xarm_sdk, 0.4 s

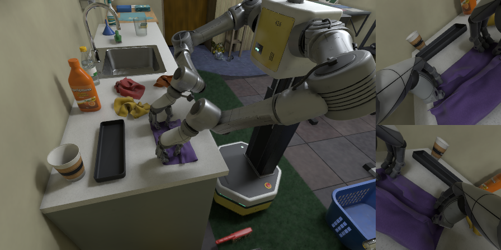R 640 109 934, 0 4 -100, 100 7 0, 16, tips 16 34 134, 25 67 135, 7 67 135, -11 68 131. L 640 281 935, 0 -4 -100, -99 11 0, 17, tips 16 -34 134, 25 -67 136, 7 -67 135, -11 -68 131. Base. Camera 727 755 1505, -23 -72 -66, -96 28 3
right.set_servo_cartesian([639.8, 109.1, 934.1, 180.0, -2.2, 93.8])
right.set_gripper_position(135)
right.move_thumb(15.9, 34.4, 134.3)
right.move_index(25.1, 67.2, 135.3)
right.move_middle(6.5, 67.0, 135.4)
right.move_ring(-11.4, 67.9, 131.3)
left.set_servo_cartesian([640.3, 280.7, 934.8, -179.9, -2.3, -96.4])
left.set_gripper_position(141)
left.move_thumb(15.8, -33.8, 134.2)
left.move_index(24.8, -67.0, 135.9)
left.move_middle(6.5, -67.3, 135.0)
left.move_ring(-11.2, -68.1, 131.1)
base.move(0.0, 0.0, 0.0)

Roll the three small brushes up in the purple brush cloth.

right.set_servo_cartesian([639.8, 109.1, 930.4, 180.0, -2.3, 93.8])
right.move_thumb(16.0, 34.2, 134.4)
right.move_index(25.3, 67.0, 135.5)
right.move_middle(6.5, 67.1, 135.3)
right.move_ring(-11.4, 67.2, 131.3)
left.set_servo_cartesian([640.3, 280.9, 931.8, -179.9, -2.3, -96.4])
left.set_gripper_position(139)
left.move_thumb(16.1, -33.8, 133.8)
left.move_index(24.0, -67.8, 135.1)
left.move_middle(6.5, -66.6, 135.5)
left.move_ring(-11.2, -68.0, 131.1)
base.move(0.1, 0.0, 0.0)
